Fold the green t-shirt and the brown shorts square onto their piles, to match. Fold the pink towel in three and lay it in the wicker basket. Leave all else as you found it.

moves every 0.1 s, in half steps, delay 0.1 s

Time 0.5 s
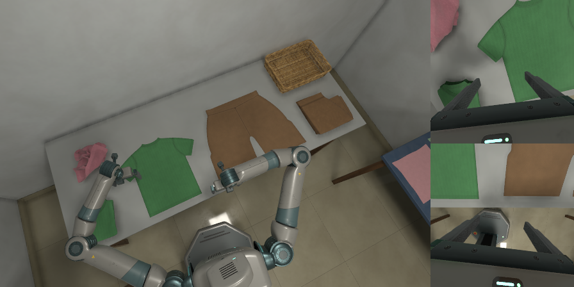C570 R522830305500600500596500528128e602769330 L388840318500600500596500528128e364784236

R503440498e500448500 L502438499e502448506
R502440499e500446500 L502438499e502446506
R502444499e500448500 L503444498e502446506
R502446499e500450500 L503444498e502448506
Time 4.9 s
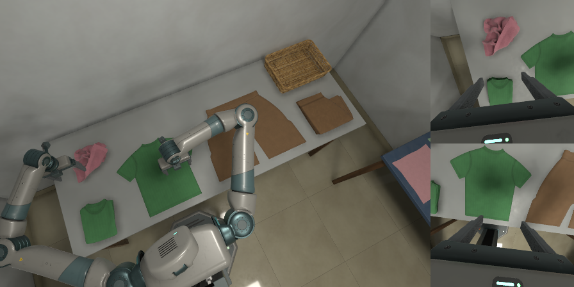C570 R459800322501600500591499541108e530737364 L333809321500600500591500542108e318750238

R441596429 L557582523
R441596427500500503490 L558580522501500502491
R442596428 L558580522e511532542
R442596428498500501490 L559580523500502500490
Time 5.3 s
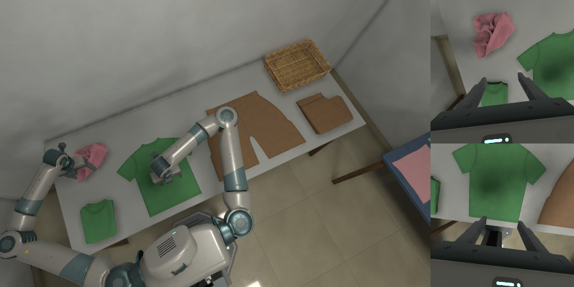C570 R449816310501600500591499541089e511747364 L342823325500600500591500542089e319757244

R441596429 L558580525
R441598429501500502490 L557582523502500499490
R439596431 L557580523
R441596429500500503491 L558580522503500500491
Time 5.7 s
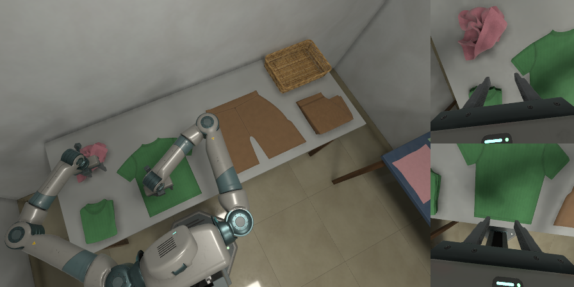C570 R438833299501600500591499541069e493759359 L351838329500600499591500542069e322763250

R441596429 L559580523
R441596429500500503490 L558580525500500500490e528544549
R441596429 L558580525500500500500e530544547
R443594433501500502496 L554580523500500500496e530542545
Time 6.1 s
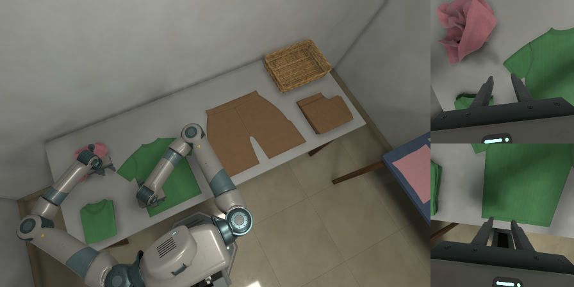C570 R429848288500600500591500541050e481770353 L359850333500600500591500542050e325769256

R456582448 L541572515
R471568467500500503496 L526562508501500502496
R483556483 L515554504
R486552491500500503496e492530486 L510550503501500502496
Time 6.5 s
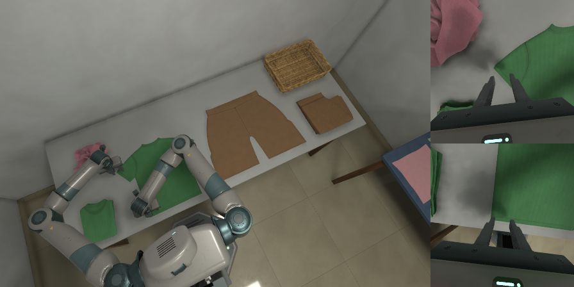C570 R420864279500600500591500541042e470783344 L367864336500600500591500542042e330777263

R488550491 L510550503
R486548491 L510548503
R492534493 L506532501
R496516495500500500500 L504516499
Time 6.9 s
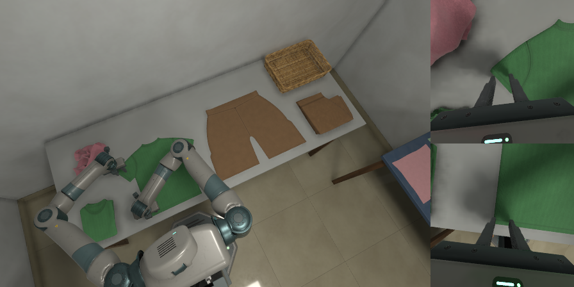C570 R417873277500600500591500541038e469788342 L368873337500600500591501541038e332782264

R502502499
hold
hold
hold
hold
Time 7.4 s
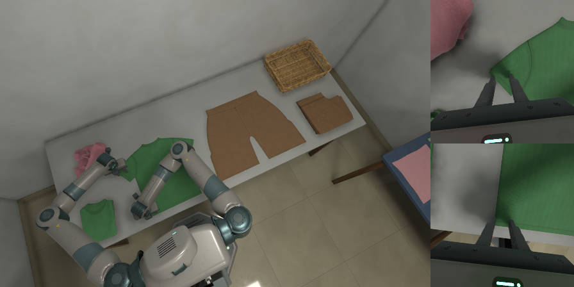C570 R417874277500600500591500541038e468788341 L368874337500600500591500541038e332782264

hold
R503496498 L503494498
hold
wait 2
L503498500
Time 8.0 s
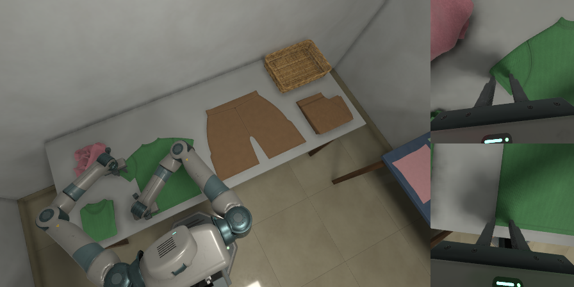C570 R417874277500600500591500541038e468788341 L368874337499600500591500542038e332782264

hold
R504500499 L503500500
R503510498 L503510500
R504520495500498500500 L501520502500500497500
R504522495 L501522502
R503516498 L500516500
